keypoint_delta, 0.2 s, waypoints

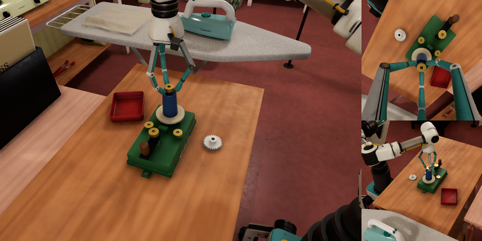R -37 426 565, 0 100 0, -97 0 22, 30, tips 0 -22 199, 18 10 199, -19 11 199. Camera 598, -1 70 71, 100 1 0

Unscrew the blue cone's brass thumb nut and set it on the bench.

R500500500470500460530500541t500498500i503501500m497502500
